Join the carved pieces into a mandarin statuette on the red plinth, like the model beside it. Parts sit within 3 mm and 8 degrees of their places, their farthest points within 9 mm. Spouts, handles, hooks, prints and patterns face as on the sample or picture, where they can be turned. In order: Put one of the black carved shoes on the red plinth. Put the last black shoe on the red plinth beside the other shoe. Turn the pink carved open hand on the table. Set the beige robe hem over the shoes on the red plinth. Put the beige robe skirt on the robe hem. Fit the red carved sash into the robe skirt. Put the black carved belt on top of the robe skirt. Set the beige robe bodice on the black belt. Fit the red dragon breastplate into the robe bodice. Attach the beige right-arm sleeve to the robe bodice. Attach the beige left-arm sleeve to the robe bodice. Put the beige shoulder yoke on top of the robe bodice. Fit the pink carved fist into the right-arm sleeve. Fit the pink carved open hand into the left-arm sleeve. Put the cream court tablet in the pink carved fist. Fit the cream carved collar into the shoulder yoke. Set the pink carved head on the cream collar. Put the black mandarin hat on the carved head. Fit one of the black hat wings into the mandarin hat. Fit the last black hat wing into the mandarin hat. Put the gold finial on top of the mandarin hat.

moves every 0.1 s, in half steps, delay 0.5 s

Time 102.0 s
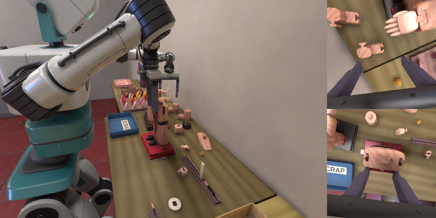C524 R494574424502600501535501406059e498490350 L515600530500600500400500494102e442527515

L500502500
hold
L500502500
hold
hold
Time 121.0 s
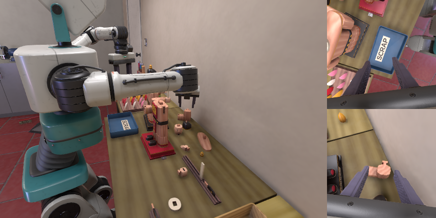C524 R542600493509583555599500484065e522531383 L453565472500600500433500426057e398502522

R507504511
R502502504
hold
hold
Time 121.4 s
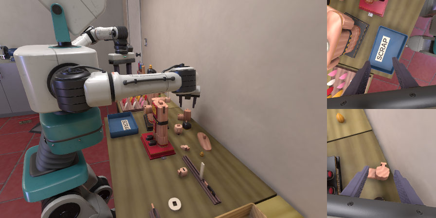C524 R544602495509583555599500484065e521532385 L453565472500600500433500426057e398502522

hold
hold
R500510500502500501500
R500524500503502499500
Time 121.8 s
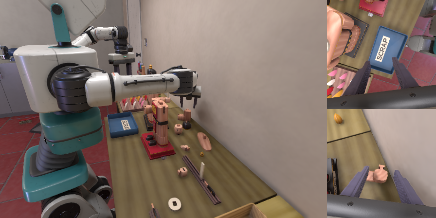C524 R545603497509583555599500485065e519534388 L453565472500600500433500426057e398502522

R500538500
R500544500
R500540500
R500530500
R500516500
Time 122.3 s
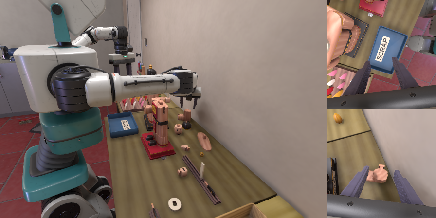C524 R545604497509582556599500484065e519535388 L453565472500600500433500426057e398502522

hold
hold
R498500499500500500460
R500500500500500500460
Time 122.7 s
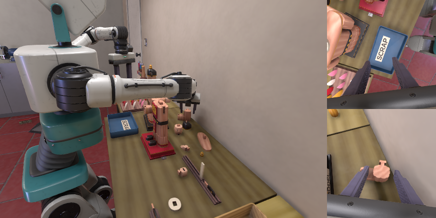C524 R545613497510582556599500484065e519539388 L453565472500600500433500426057e398502522

R500500500500500500460
hold
hold
R502500501500500500460
R500500500500500500490
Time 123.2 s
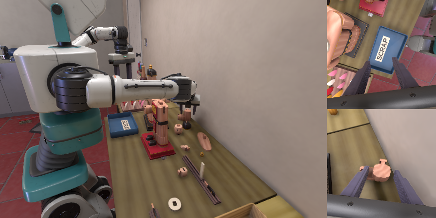C524 R545614497510582556599500484065e518540389 L453565472500600500433500426057e398502522

R500500500500500500490
R500496500500500500490
R500484500
R500466500
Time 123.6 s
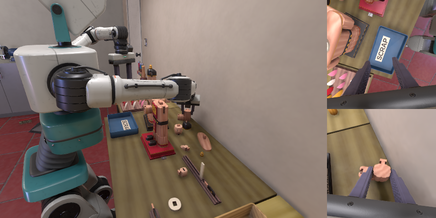C524 R545614497510582556599500484045e518540389 L453565472500600500433500426057e398502522

R500444491
R498430476500496500500
R496430450500492500500
R494438425499488502500
R491446410499486502500
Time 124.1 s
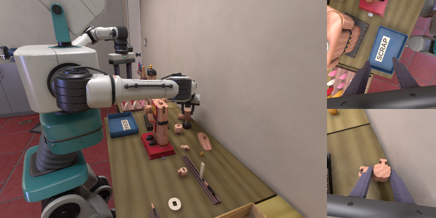C524 R545613497510582556599500484045e519540388 L453565472500600500433500426057e398502522

R490448405499484502500
R491450403499484502500
R491450403499484502500
R491450403498486499500e500478408
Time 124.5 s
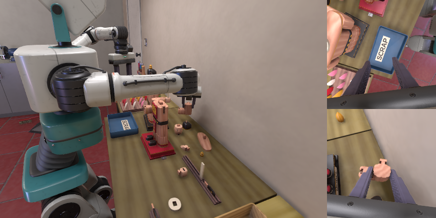C524 R545600491509582556599499486045e523531380 L453565472500600500433500426057e398502522

R491450403500486500500e493482406
R489450402499484502500e489490411
R491450403499484502500e484494415
R488450404499484502500e478490418
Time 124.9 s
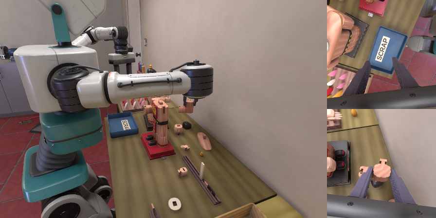C524 R543588471502582557600500497045e528526359 L453565472500600500433500426057e398502522

R484450406499484502500e475494423
R474448409499484502500
R461446415500484500500
R440448427500484500500
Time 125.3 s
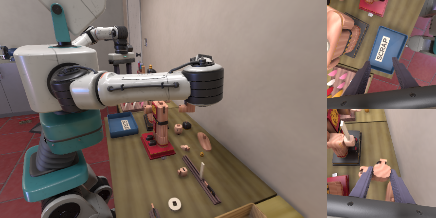C524 R541577450496582557600499508045e527522338 L453565472500600500433500426057e398502522

R424452439497484501500
R415456452497486501500
R411468463499486502500
R422506472501488503500
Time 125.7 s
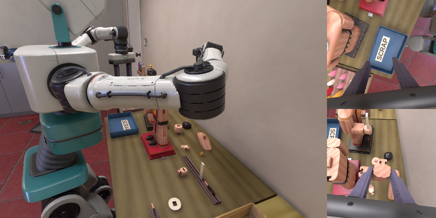C524 R537566429490582556598500519045e521521321 L453565472500600500433500426057e398502522

R442542481499492502500
R469550489499496502500
R490540497
R498524499
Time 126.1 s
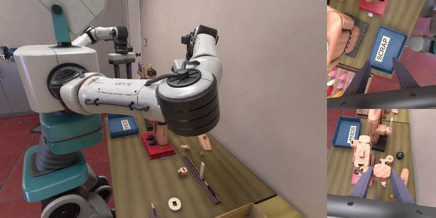C524 R522555415485583554596499529045e515521309 L453565472500600500433500426057e398502522

hold
hold
hold
R501502503
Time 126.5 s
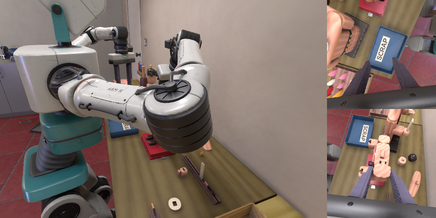C524 R509561411481583553594499535045e511524303 L453565472500600500433500426057e398502522

R500506504502500501500
R499508506
R499508506502500501500
R498510503
R500510500
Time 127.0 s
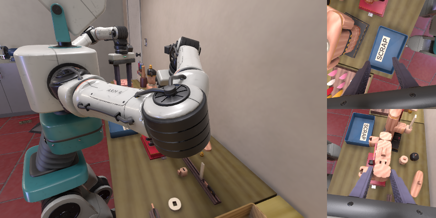C524 R509564411481583553594500535045e510525303 L453565472500600500433500426057e398502522

R500510500
R500512500
R500514500
R501518498500500500500e497498498
